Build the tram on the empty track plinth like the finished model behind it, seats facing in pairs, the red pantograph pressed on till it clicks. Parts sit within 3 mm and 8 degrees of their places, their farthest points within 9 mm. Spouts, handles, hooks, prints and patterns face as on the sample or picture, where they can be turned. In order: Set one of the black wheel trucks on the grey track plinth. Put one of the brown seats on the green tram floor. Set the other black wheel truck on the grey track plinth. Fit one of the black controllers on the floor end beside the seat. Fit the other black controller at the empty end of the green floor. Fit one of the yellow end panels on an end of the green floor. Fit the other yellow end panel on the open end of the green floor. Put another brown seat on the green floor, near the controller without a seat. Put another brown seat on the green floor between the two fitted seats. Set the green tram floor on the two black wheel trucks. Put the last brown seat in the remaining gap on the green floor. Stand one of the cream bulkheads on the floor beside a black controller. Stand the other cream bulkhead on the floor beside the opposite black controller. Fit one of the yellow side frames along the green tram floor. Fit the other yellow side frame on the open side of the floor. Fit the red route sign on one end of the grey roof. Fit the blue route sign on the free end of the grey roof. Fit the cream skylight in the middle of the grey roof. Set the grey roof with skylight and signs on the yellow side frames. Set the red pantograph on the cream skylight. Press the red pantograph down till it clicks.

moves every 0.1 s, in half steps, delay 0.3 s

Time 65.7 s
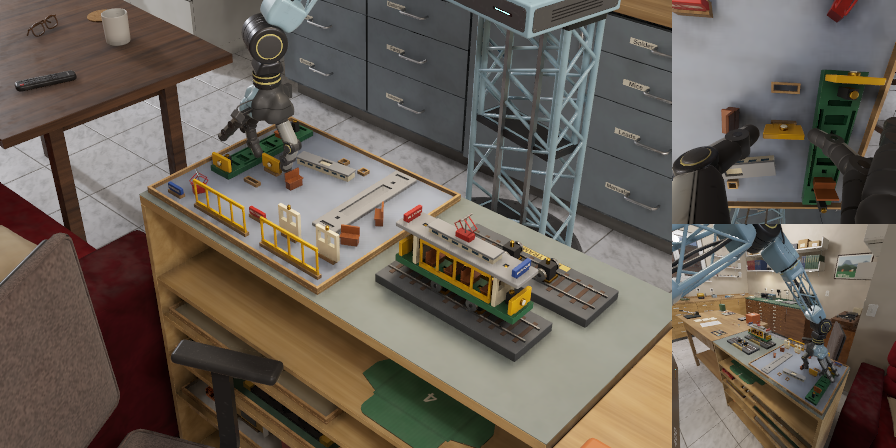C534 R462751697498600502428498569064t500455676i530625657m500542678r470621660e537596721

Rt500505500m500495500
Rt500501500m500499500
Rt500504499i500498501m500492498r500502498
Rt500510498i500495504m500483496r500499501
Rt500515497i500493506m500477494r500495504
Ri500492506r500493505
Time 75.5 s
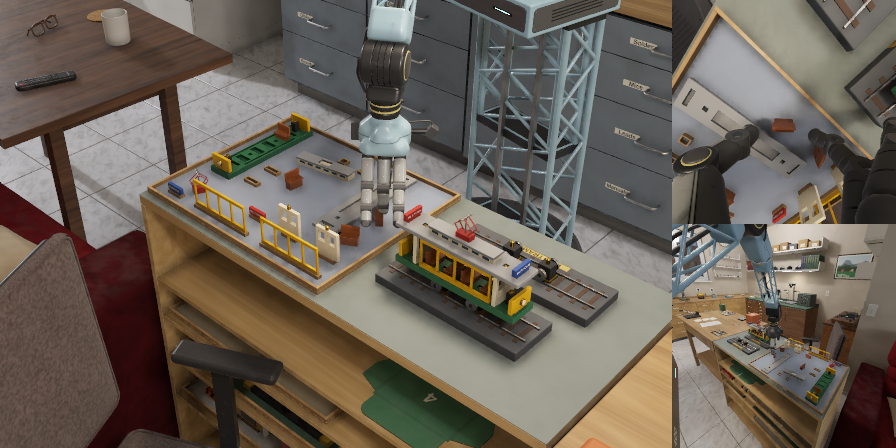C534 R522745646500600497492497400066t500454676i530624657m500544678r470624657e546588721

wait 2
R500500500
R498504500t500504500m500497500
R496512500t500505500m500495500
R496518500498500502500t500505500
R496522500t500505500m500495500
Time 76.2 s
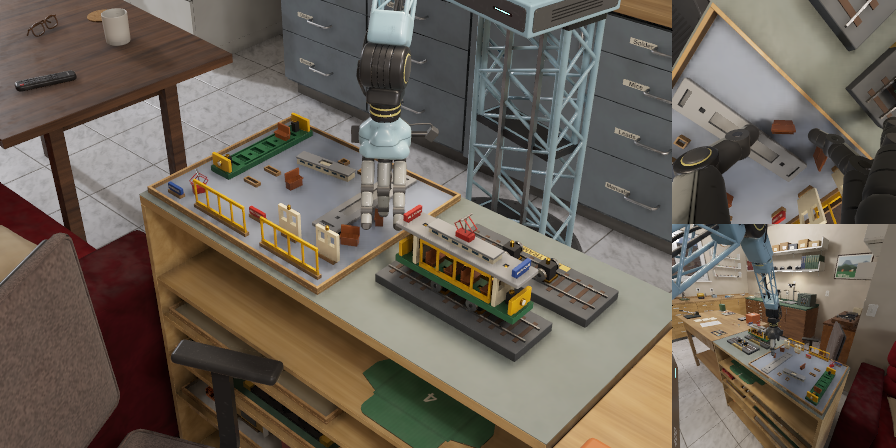C534 R522746646500600497492497400066t500454676i530624657m500544678r470624657e546589721

R498522500t500505500m500495500
R498522502t500505500m500495500
R498518500t500505500m500495500
R500512500t500505500m500495500
R500506500t500505500m500495500
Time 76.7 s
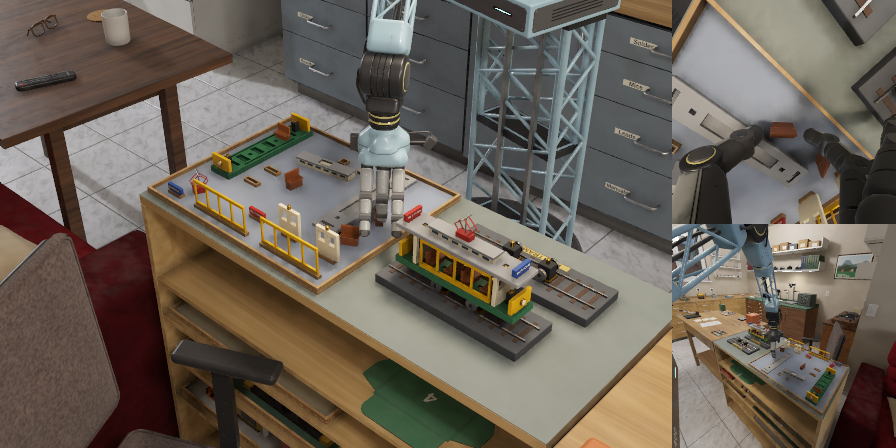C534 R521751646499600496492496400052t500461676i530624657m500536678r470624657e545592719

Rt500505500m500495500
Rt500505500m500495500
Rt500505500m500495500
Rt500501500m500499500
Rt500505498i500498502m500492497r500498502
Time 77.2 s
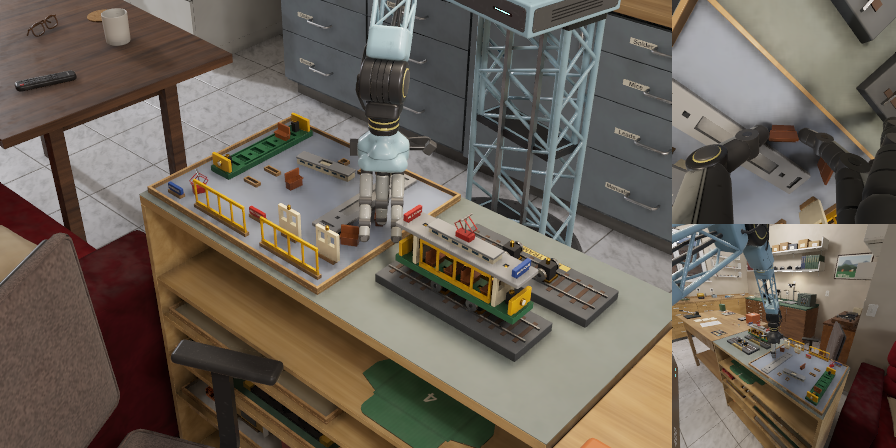C534 R521753646499600496492496400037t500468676i530624657m500529678r470624657e545594718

Rt500510496i500493506m500483494r500493506
Rt500515495m500478492
Rt500514496i500492506r500492506
Ri500492506r500492506
Ri500492506r500492506
R500488500i500492505r500492505
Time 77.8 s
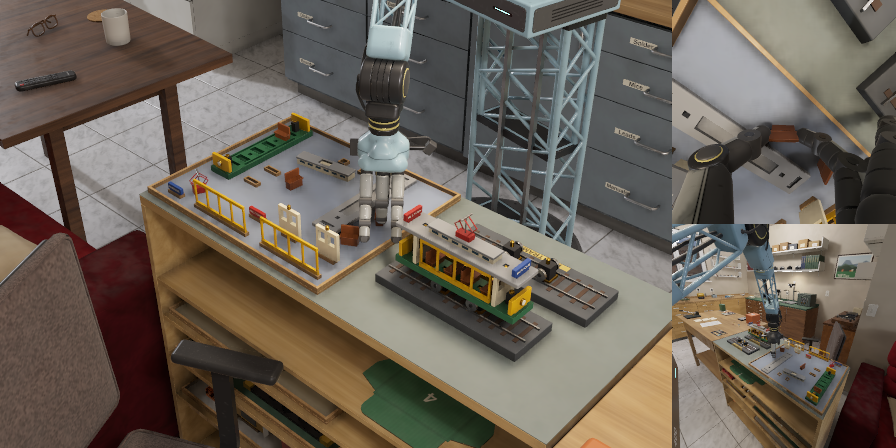C534 R521753646499600496492496400032t500471675i530619662m500526677r470619662e545594718

R498470502i500492505r500492505
R492442508500502500500i500493504r500493504
R480420518500504500500i500493504r500493504
R462414530500518498500
R444426543498540496500i500495502r500495502
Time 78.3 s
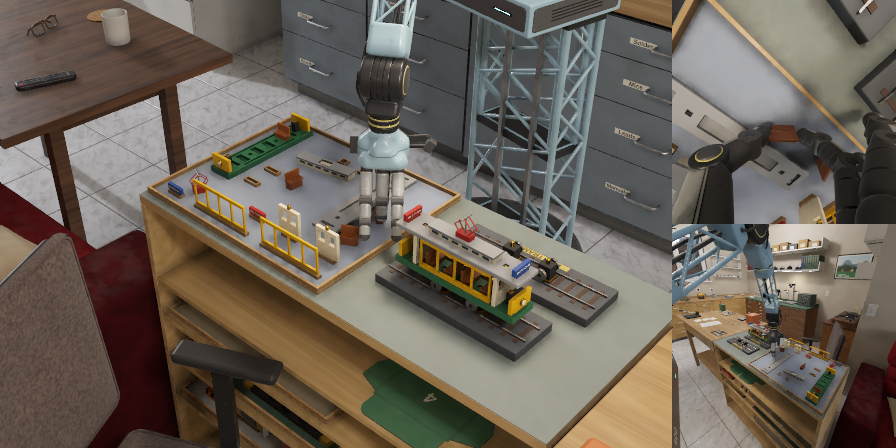C534 R521751646499600496492496400032t500471675i530607670m500526677r470607670e545592719

R431446553498558496500
R427464559496568496500i500497501r500497501
R427476557496570496500i500496501r500496501
R423488561496570496500
R423494561496570498500
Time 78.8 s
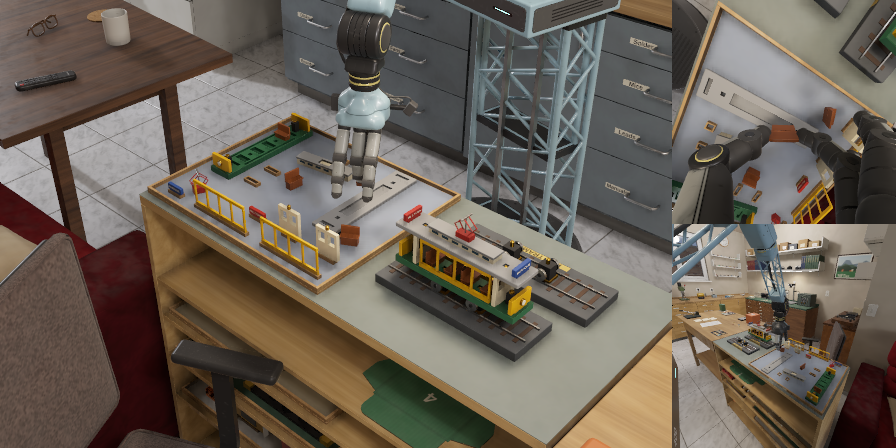C534 R512733654499600495473495404032t500471675i530599675m500526677r470599675e545579730

R423500561494570500500
R425504561494570500500
R425508561494570500500
R423508559494572502500
R425510559494572502500
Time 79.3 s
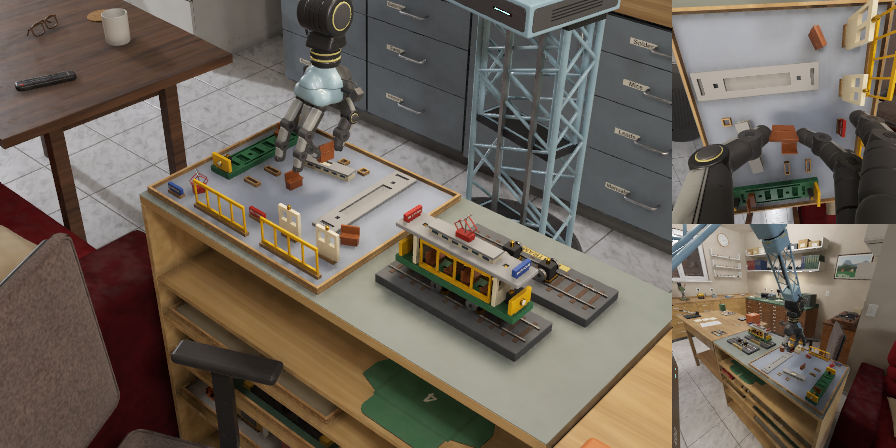C534 R491729670497600491418492443032t500471675i530594676m500526677r470594676e543575737

R425510559494570504500
R425510561496570504500
R425512559496570504500
R427516557496570504500
R427522557498568506500
